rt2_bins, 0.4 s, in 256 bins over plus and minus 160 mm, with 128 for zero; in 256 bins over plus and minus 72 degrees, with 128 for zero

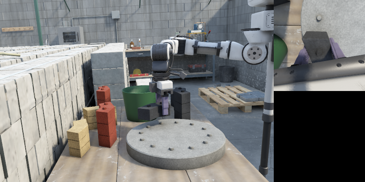R 647 295 99, 0 -1 -100, -45 89 -1, 50. Base. Camera 558 1240 389, 19 -96 -22, -98 -18 -5

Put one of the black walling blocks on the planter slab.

0 128 130 120 128 128 129 169 128 128 128
